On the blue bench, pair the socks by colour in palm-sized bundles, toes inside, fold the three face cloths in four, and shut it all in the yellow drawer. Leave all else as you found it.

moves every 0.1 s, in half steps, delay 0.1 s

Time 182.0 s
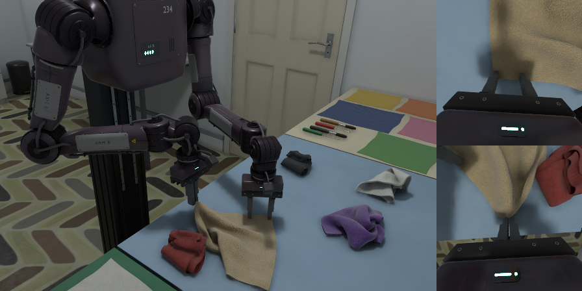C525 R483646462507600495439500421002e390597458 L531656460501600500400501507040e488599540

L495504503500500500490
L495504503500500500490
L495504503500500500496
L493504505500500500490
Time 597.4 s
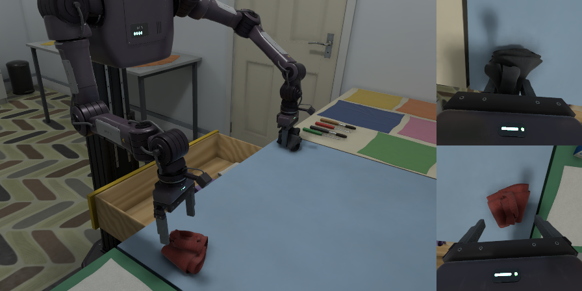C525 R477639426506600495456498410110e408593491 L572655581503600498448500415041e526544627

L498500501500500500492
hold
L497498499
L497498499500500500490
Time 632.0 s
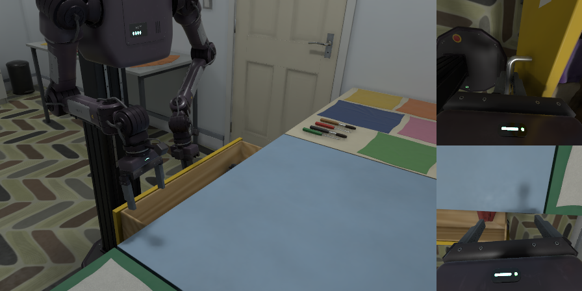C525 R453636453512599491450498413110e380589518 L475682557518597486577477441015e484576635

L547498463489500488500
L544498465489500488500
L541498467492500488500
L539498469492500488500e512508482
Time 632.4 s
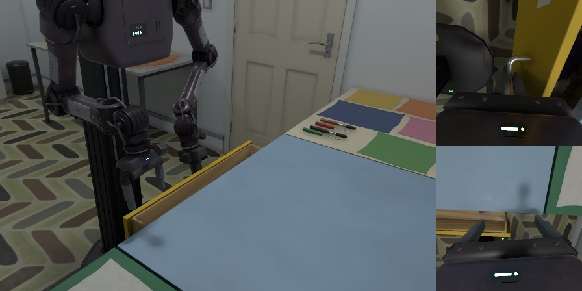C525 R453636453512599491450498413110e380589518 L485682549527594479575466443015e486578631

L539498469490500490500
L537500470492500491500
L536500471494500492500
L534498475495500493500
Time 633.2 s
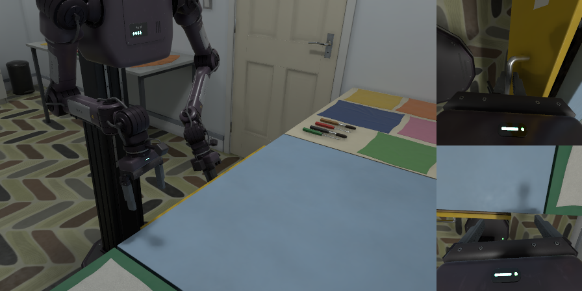C525 R454636453512599491450498413110e380589518 L501682537538588471570452447015e488581625

L522498483497500495500
L517498486498502497500
L515498487498500497500
L510498490498500497500
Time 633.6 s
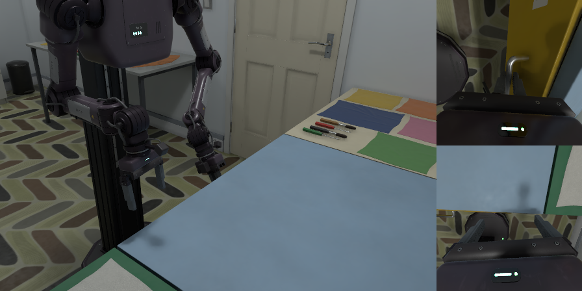C525 R454636453512599491450498413110e380590518 L506682533541586469568449448015e490582622

L509498492
L505498494
R498500501 L504498495
L503498498
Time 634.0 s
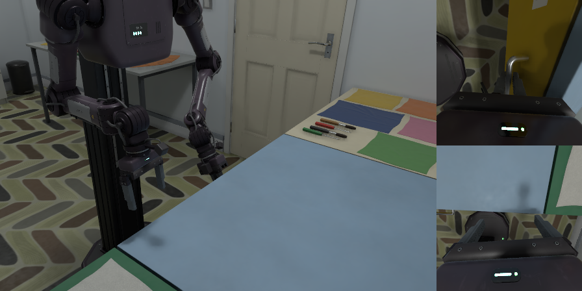C525 R454636453512599491450498413110e380589518 L508682532542585468567447448015e490583621

hold
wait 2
L505498497
L507498495
hold
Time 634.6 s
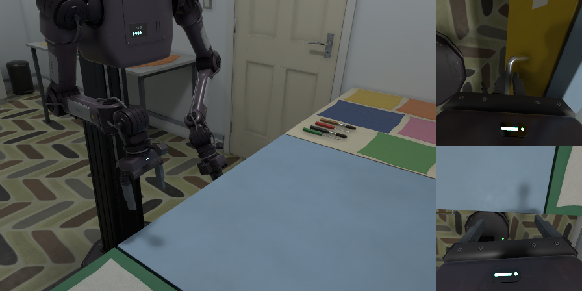C525 R453636453512599491450498413110e379589518 L508682532542585469567448448016e490583621

hold
L502496499497500499510
L495494503497500499511
L488480508
L478466517502500499512
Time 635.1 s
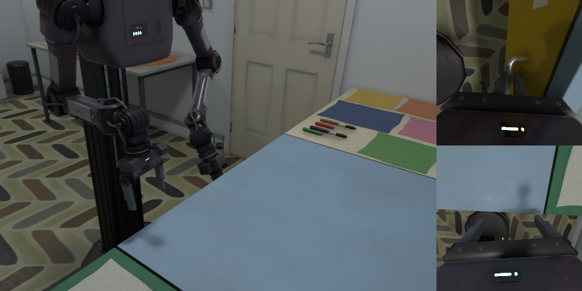C525 R454636453512599491450498413110e379590518 L508681532542585468568447449022e490583621

L471456522e510482525
L470446523500500500526
L466434525
L461428529500500500540
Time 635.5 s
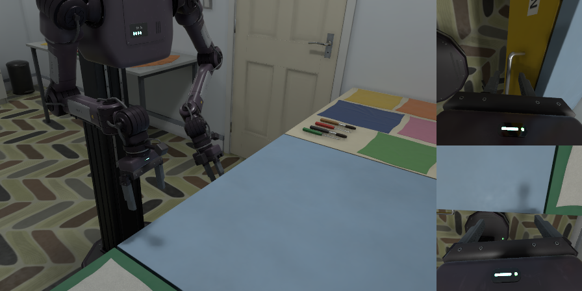C525 R453636453512599491450498413110e379589518 L503671536542585468567447448049e491579627

L461424531503500501530
L458422534506500505536e511474524
L458426531507500507500e514478520
L465436526507500510500
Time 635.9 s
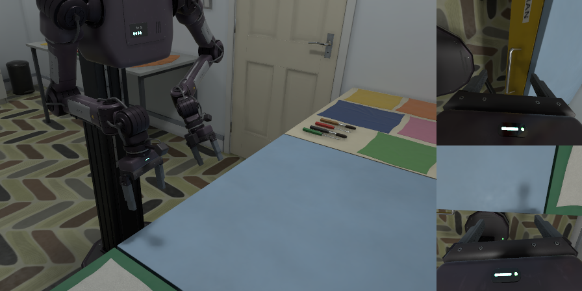C525 R453636453512599491450498413110e379589518 L494655542540587469569450447103e493573634

L477462516
hold
L497500499502500499500
hold
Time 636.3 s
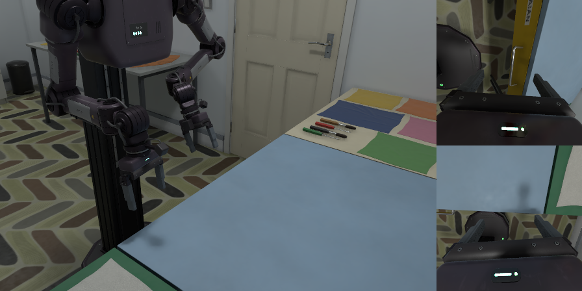C525 R454636453512599491450498413110e379589518 L489646546536589472571455446110e494570637

hold
hold
hold
hold
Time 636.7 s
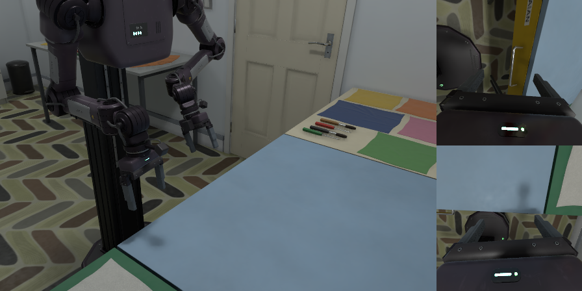C525 R454636453512599491450498413110e379589518 L489646546536589473571455446110e494571636

hold
hold
hold
hold
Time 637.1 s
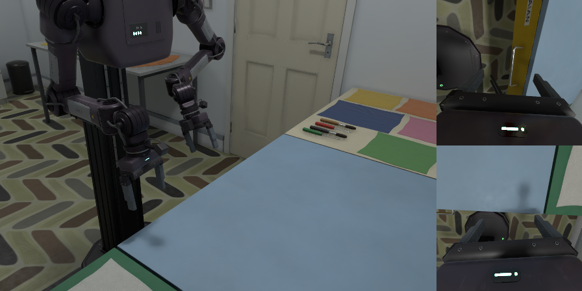C525 R454636453512599491450498413110e379589518 L489646546536589473571455446110e494571636

hold
hold
hold
hold
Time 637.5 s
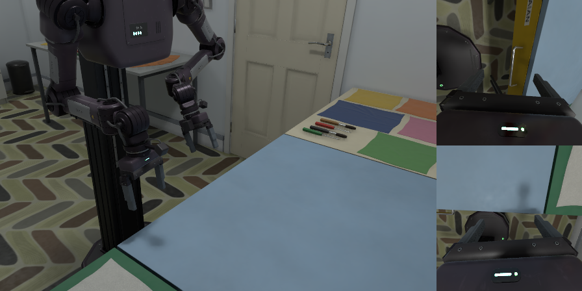C525 R454636453512599491450498413110e379589518 L489646546536589473571455446110e494571636

done
